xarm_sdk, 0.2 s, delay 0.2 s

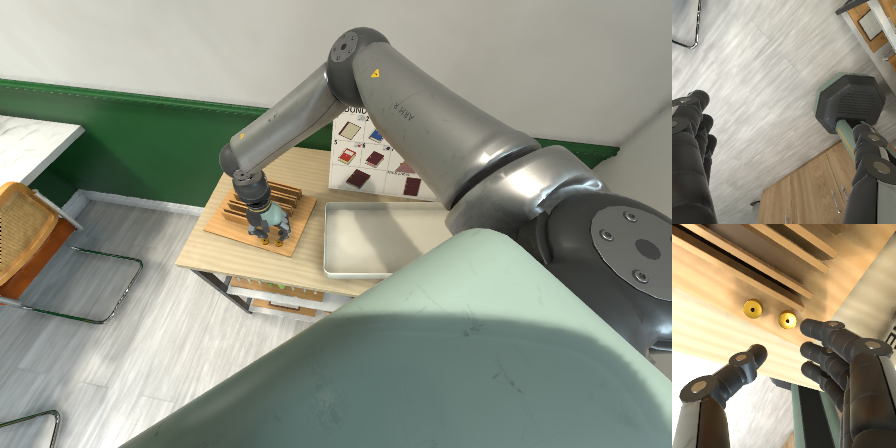R 541 -72 876, 0 -1 -100, -28 -96 1, 30, tips 0 -25 145, 23 23 146, 0 23 147, -23 23 146. L 389 580 1131, 0 0 -100, 0 -100 0, 126, tips 0 76 145, 23 -74 147, 0 -74 147, -23 -74 147. Base. Head -32 58. Camera 115 -34 1553, 44 -28 -85, -52 -85 0
right.set_servo_cartesian([540.9, -71.8, 876.2, 179.6, -0.2, -16.5])
right.set_gripper_position(203)
right.move_thumb(0.0, -25.0, 144.9)
right.move_index(23.0, 23.3, 146.3)
right.move_middle(0.0, 22.8, 146.5)
right.move_ring(-23.0, 23.3, 146.4)
left.set_servo_cartesian([389.4, 579.7, 1131.2, 179.9, 0.1, 0.0])
left.set_gripper_position(850)
left.move_thumb(0.0, 75.7, 144.9)
left.move_index(23.0, -74.1, 146.5)
left.move_middle(0.0, -74.1, 146.5)
left.move_ring(-23.0, -74.1, 146.5)
base.move(0.0, 0.0, 0.0)
head.move(-31.6, 58.3)

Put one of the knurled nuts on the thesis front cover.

right.set_servo_cartesian([537.3, -73.8, 857.8, 179.7, -0.3, -16.6])
right.set_gripper_position(180)
right.move_thumb(0.0, -22.0, 143.9)
right.move_index(23.0, 22.3, 146.3)
right.move_middle(0.0, 21.8, 146.5)
right.move_ring(-23.0, 22.3, 146.4)
left.set_servo_cartesian([388.5, 580.0, 1131.3, 180.0, 0.1, 0.0])
head.move(-31.4, 58.3)
